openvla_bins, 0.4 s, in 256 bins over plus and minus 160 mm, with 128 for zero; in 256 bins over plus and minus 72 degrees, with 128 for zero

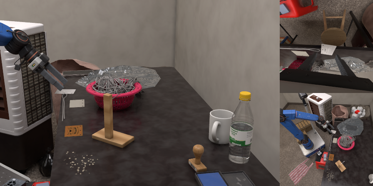R -359 -41 1673, 69 68 25, 0 -34 94, 80. Camera 564, 0 -94 -34

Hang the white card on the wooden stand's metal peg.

120 129 129 128 129 125 158
